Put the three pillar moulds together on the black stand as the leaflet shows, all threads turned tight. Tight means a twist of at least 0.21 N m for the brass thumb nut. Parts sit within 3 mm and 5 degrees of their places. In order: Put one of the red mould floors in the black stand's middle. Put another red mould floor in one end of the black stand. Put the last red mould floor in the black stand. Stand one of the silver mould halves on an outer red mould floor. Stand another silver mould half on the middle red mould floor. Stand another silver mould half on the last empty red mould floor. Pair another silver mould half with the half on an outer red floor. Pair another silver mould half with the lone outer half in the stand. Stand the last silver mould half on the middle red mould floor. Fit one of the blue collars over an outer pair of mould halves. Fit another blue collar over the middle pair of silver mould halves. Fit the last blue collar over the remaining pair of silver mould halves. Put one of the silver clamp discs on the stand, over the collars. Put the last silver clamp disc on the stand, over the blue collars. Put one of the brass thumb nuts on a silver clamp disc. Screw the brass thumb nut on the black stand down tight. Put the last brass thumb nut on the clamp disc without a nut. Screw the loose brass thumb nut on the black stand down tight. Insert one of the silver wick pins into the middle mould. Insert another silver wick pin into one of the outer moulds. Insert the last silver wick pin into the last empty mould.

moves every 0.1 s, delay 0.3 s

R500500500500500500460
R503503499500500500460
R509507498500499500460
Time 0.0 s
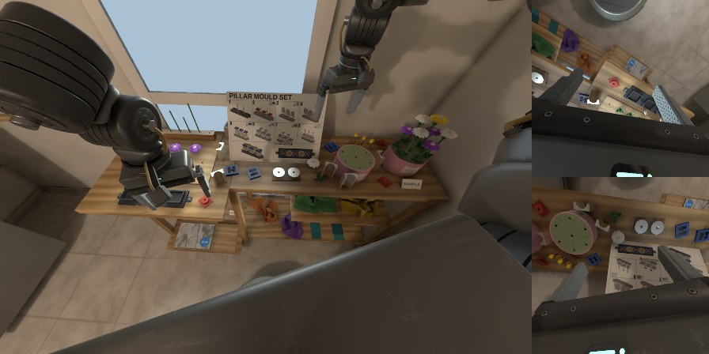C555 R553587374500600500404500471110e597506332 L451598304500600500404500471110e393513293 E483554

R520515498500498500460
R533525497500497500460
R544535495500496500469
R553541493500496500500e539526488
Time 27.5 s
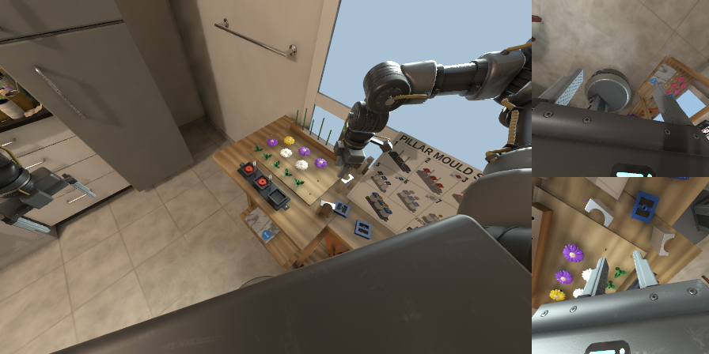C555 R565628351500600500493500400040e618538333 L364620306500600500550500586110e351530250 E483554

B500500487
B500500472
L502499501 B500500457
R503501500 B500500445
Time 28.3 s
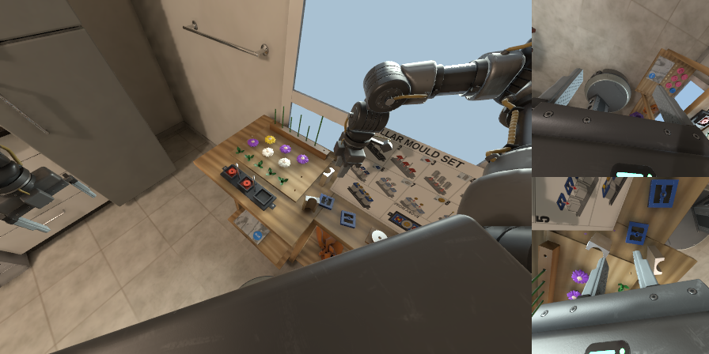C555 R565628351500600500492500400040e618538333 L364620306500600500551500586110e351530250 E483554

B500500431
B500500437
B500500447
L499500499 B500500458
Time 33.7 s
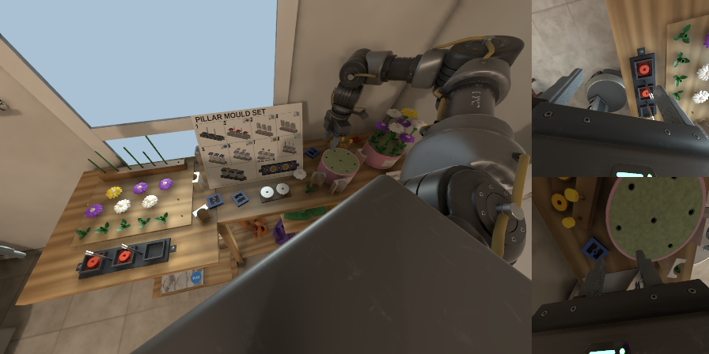C555 R572636396502600500523499403048e606547353 L349620262500600500523500597110e353530205 E466554

R547499542504496487500
R546502542506496483500
R544506539507497480500e471516517
R541509534507498479500e473523515
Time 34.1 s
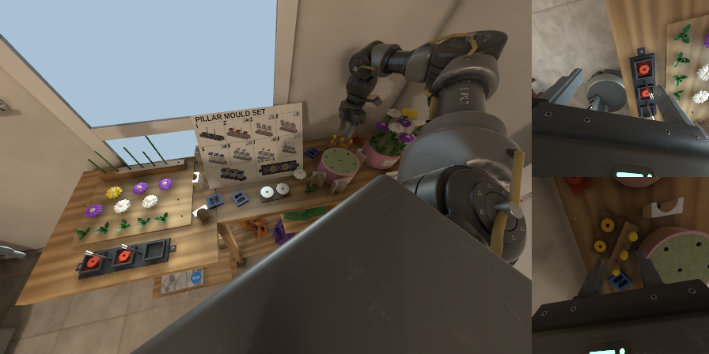C555 R590635412513599503527499404048e602546356 L349619262500600500523500597110e353530205 E466554

R537510527507500480500e476524513
R532508522506500483500e478525510
R526506517505500487500e482525508
R518504511503501492500e486519503
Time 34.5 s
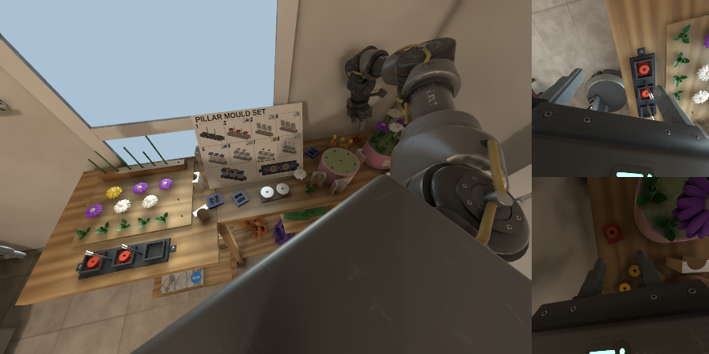C555 R610638427540591512530499405048e590551362 L349620262500600500523500597110e353530205 E466554

R510502506502501495500
R504501503
hold
hold
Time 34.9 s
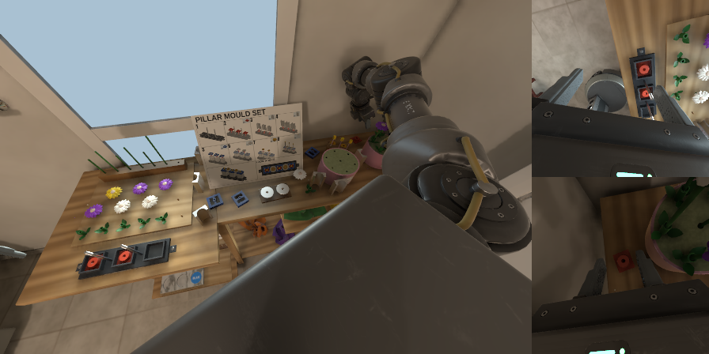C555 R620640433554582516529500404048e581561366 L349619262500600500523500597110e353530205 E466554

hold
R500504500
R500509500
R500517501500499500500
R501523501
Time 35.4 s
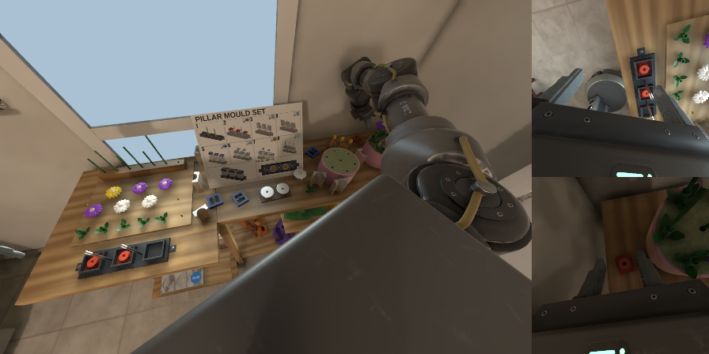C555 R620640434555582517529500404048e580562366 L349619262500600500523500597110e353530205 E466554

R500526501
R500525501
R500519501
R500511501
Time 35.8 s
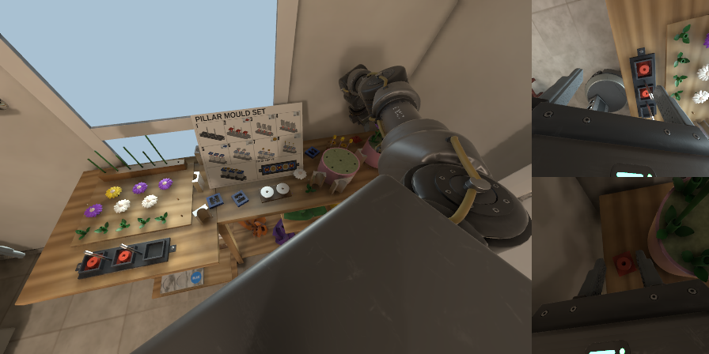C555 R621648434555582517530500405048e575571366 L349619262500600500523500597110e353530205 E466554

R500505500
hold
hold
hold
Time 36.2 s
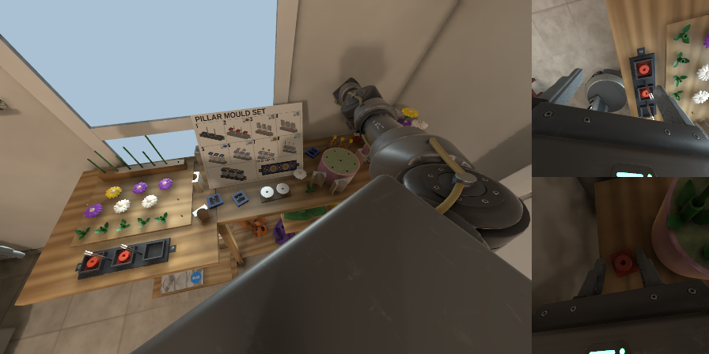C555 R621656434555582517530500405048e569580365 L349619262500600500523500597110e353530205 E466554

hold
Re498502499
Re493508498
Re489512498
Re490516497
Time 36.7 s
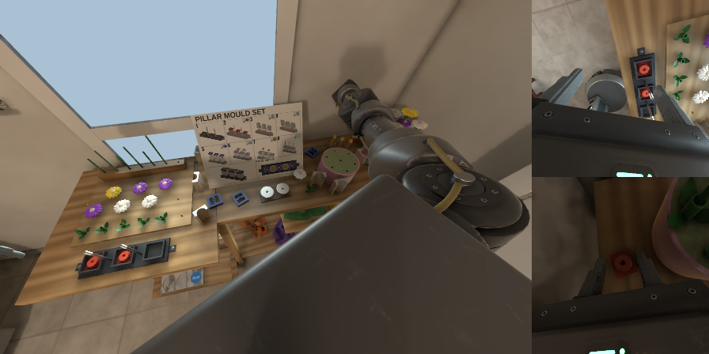C555 R621656434555582517530500405048e569580366 L349619262500600500523500597110e353530205 E466554

R500502500
R500505500
R501510501
R500516500e508499499
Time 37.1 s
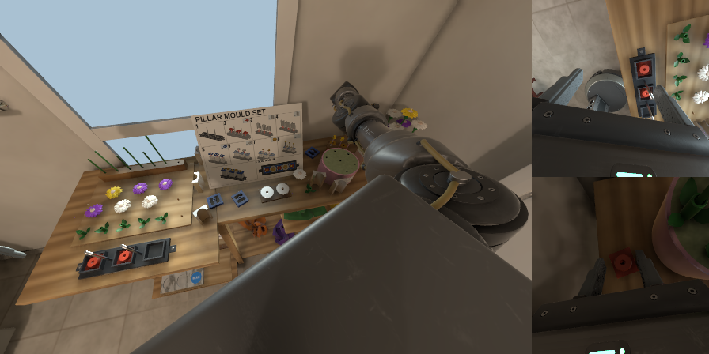C555 R621656434555582517530500405048e565586364 L349620262500600500523500597110e353530205 E466554

R500517498
R499512499500500501500e499510495
R499506500e497512495
R500502500501500500500e496511496
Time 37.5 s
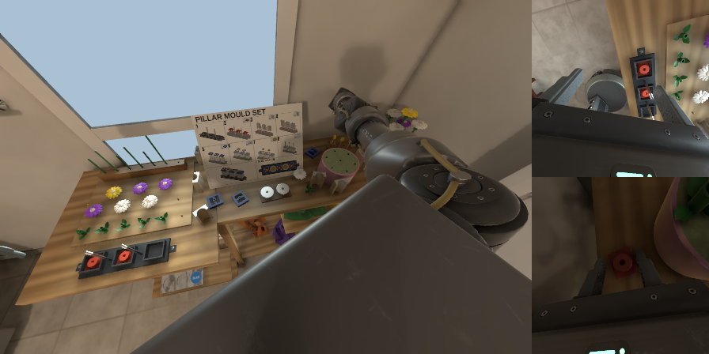C555 R621661434555582517530500405048e567586364 L349619262500600500523500597110e353530205 E466554

R501501499e497508497
hold
hold
hold
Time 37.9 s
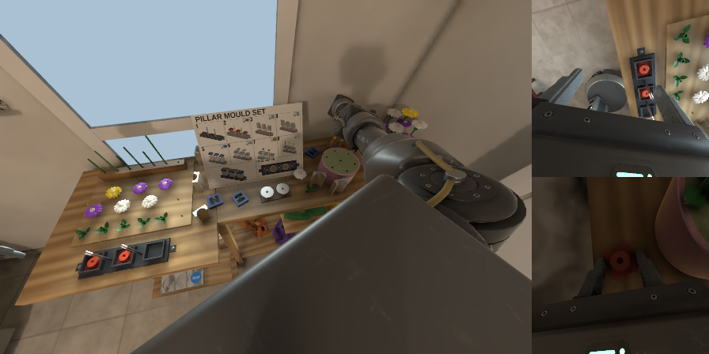C555 R620664434554582518530501405048e566590362 L349620262500600500523500597110e353530205 E466554

R500499500500500500477
hold
hold
hold
hold
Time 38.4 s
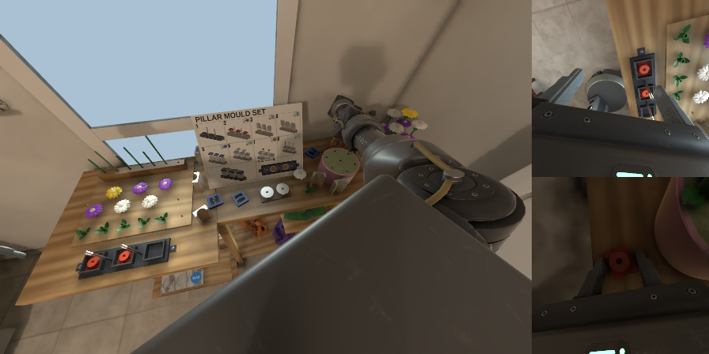C555 R621664434554582518530501405044e566591362 L349620262500600500523500597110e353530205 E466554

hold
hold
R500500500500500500490
hold
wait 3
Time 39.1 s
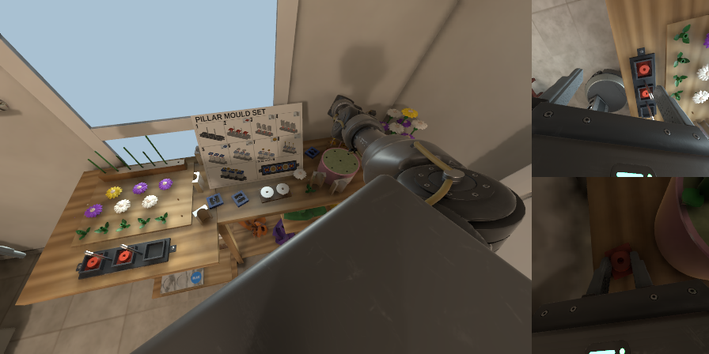C555 R621664434554582518530501405031e566590363 L349620262500600500523500597110e353530205 E466554

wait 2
Re503491503
Re505487504
R500499500
R500494500
R501487500
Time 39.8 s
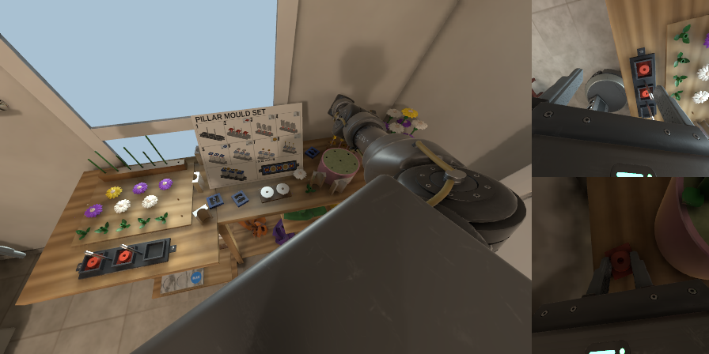C555 R621664434554582518530501405031e567588363 L349620262500600500523500597110e353530205 E466554

R500477499e517468506
R497469496e533454505
R491463493499499500500e543449497
R484461489499498501500e542454492
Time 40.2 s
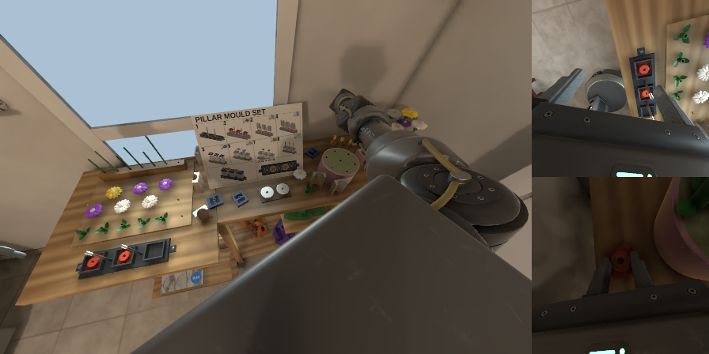C555 R621659434555582518530501405031e571580365 L349620262500600500523500597110e353530205 E466554

R472464481499497502500e537461490
R461470475499496503500e531468489
R452476471498496505500e520477491
R445480470496496509500e509476495
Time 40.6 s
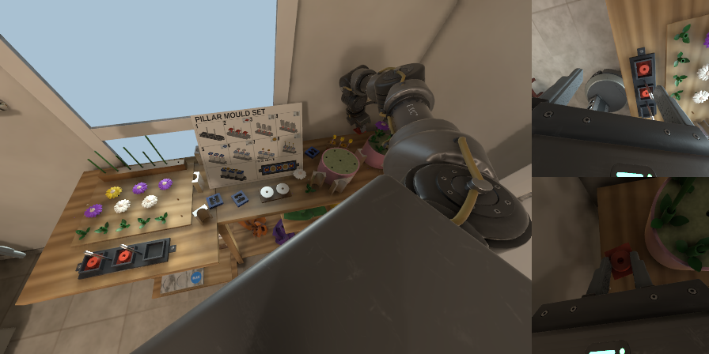C555 R615644431553583519532501405031e585564364 L349620262500600500523500597110e353530205 E466554

R442485470494496512500e502477498
R441488468493496513500e500477498
R442492465492496514500e499483499
R443496460492495513500e500484498
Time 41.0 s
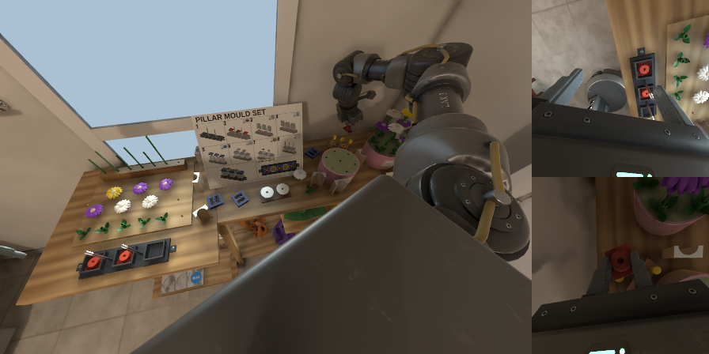C555 R591633417541589519540501408031e595549360 L349620262500600500523500597110e353530205 E466554

R447500455493493512500e503490497
R451503451493492510500e503497498
R454506449494490508500e500499500
R456508449495487506500
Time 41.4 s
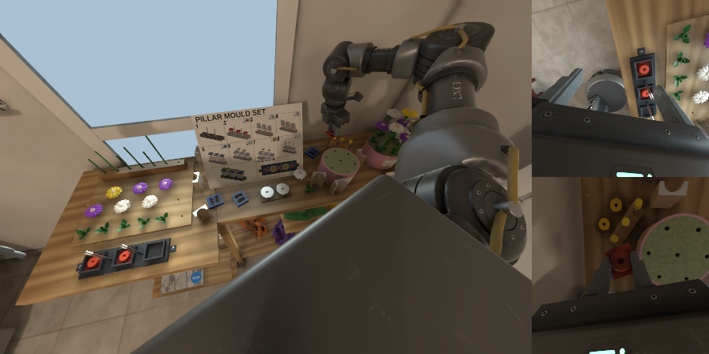C555 R567630401522596514548501412031e596542359 L349620262500600500523500597110e353530205 E466554

R455509449495484504500
R453509451495483503500
R450508455496481502500
R447507456496479501500e453495518
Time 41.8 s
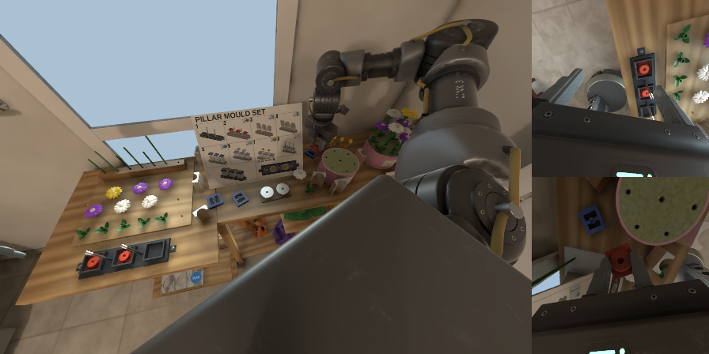C555 R547632380511599512565502424031e593542360 L349620262500600500523500597110e353530205 E466554

R447507459497477501500e443495516
R445506461498476500500e438497515
R444506463498475500500e431499510
R443505466499474500500e428496504
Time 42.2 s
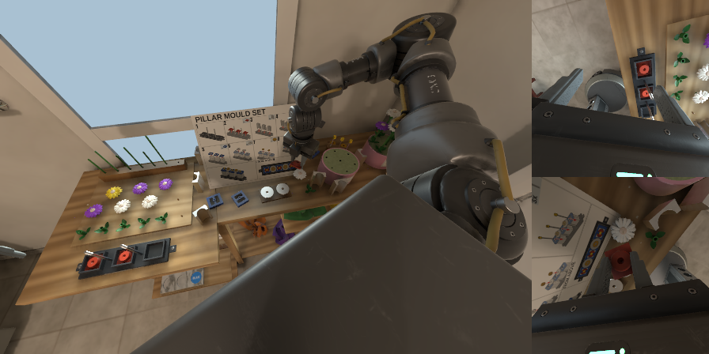C555 R525635362506599511585501448031e574541367 L349620262500600500523500597110e353530205 E466554

R443504467501473500500e423490496
R443503468502472500500e423491489
R442502469504470500500
R442502469505469500500
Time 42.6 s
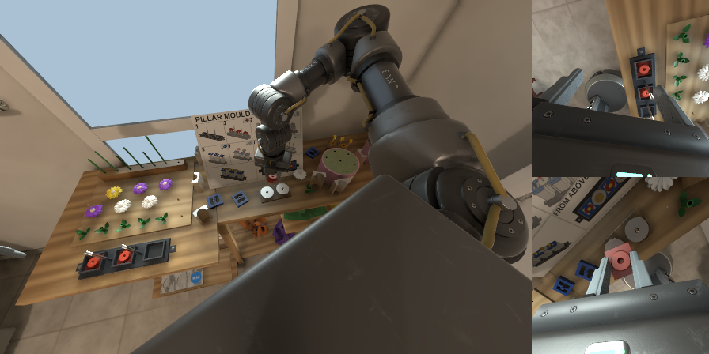C555 R500636346501599512599500484031e542538368 L349620262500600500523500597110e353530205 E466554

R443502469507468502500
R443502469508468504500e440501470
R441501468510466506500e445501468
R440501468511465507500
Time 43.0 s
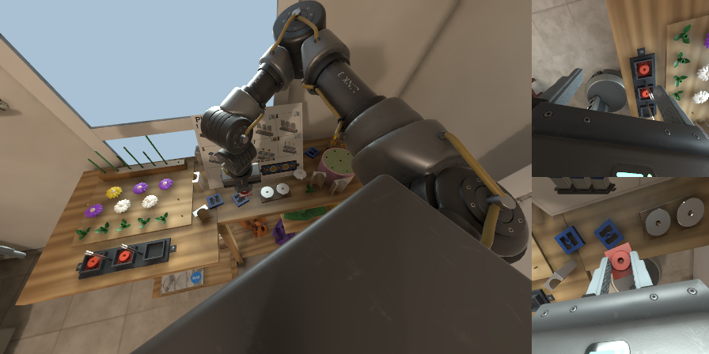C555 R478637335496598518597500525031e518538363 L349620262500600500523500597110e353530205 E466554

R441502466510465509500
R442504464509464512500
R444506463508465513500
R446508462506467513500
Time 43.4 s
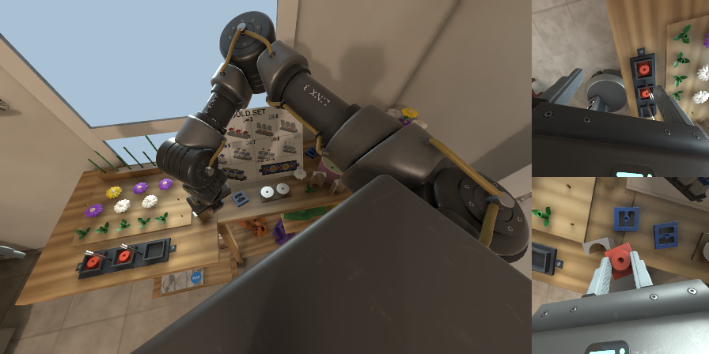C555 R449638318473593525567500574031e491541347 L349620262500600500523500597110e353530205 E466554

R450512462503471512500
R455516465501476510500
R460518472500480506500
R465520479500485502500
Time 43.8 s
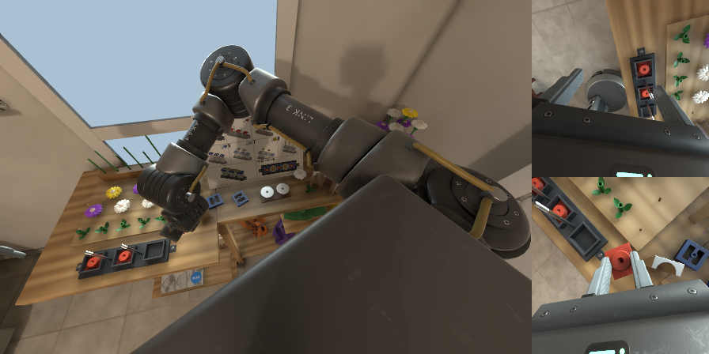C555 R426642301447584513524500597031e484553342 L349619262500600500523500597110e353530205 E466554

R472522487499489500500
R480523492499493499500
R490518498499497499500
R497512501500499500500
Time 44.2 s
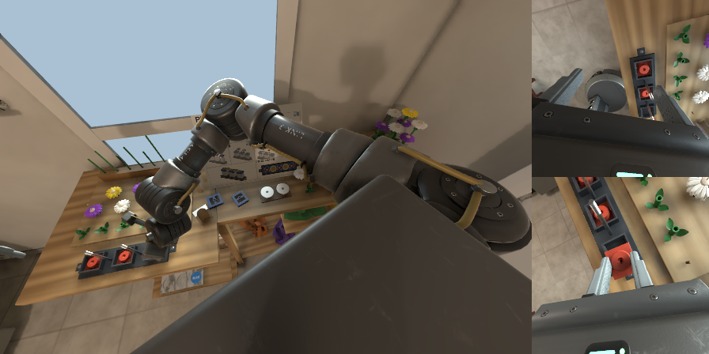C555 R410651290442581500500500600031e481564338 L349619262500600500523500597110e353530205 E466554

R500506502500500500500
hold
hold
hold
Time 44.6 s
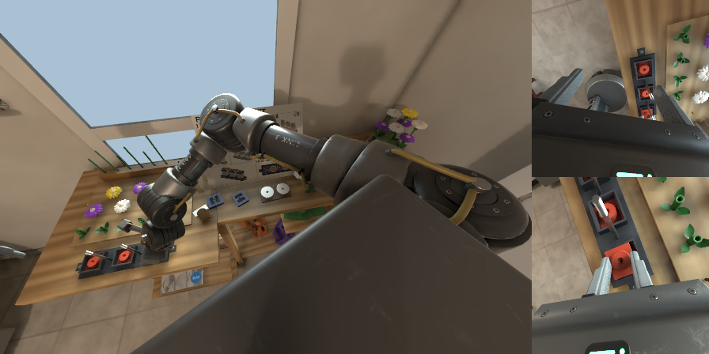C555 R407657289443582498496500600031e480569336 L349619262500600500523500597110e353530205 E466554

hold
hold
R501499501
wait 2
R501500500
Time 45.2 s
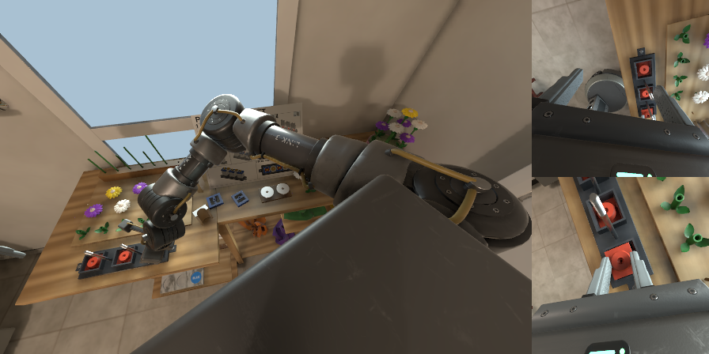C555 R407657290443582498497500600031e480569336 L349619262500600500523500597110e353530205 E466554

R500500501
hold
R499501501
R500502501
R500504500
R500505500
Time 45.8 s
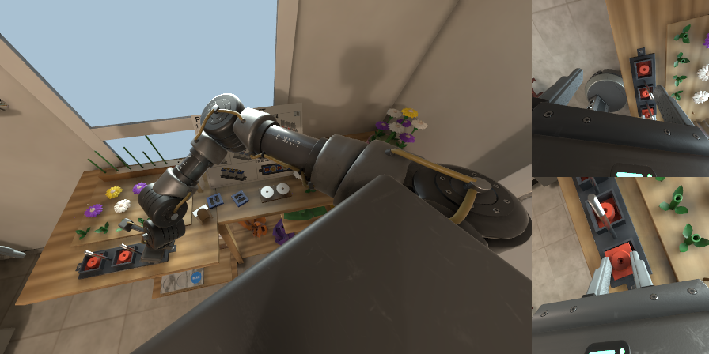C555 R407656290443582498497500600031e480568336 L349619262500600500523500597110e353530205 E466554

R500505500
R501504500
R501502499
R501501499
